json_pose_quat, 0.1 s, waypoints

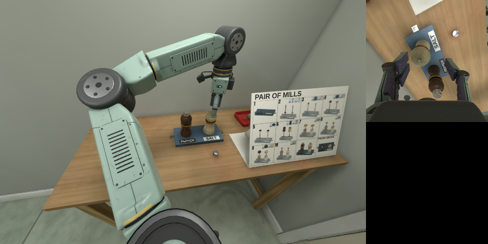R 643 -216 1036, 0 -1 -100, -91 42 -1, 75. Base. Head -9 41. Camera 239 -13 1339, 74 -12 -66, -16 -99 0
{"arm": {"position": [0.643, -0.216, 1.036], "rotation": [0.000, 0.537, -0.844, 0.004], "gripper": 0.075}, "base": [0.000, 0.000, 0.000], "head": [-0.160, 0.721]}

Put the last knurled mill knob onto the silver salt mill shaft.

{"arm": {"position": [0.597, -0.213, 1.048], "rotation": [0.002, 0.496, -0.868, -0.001], "gripper": 0.040}, "head": [-0.145, 0.711]}
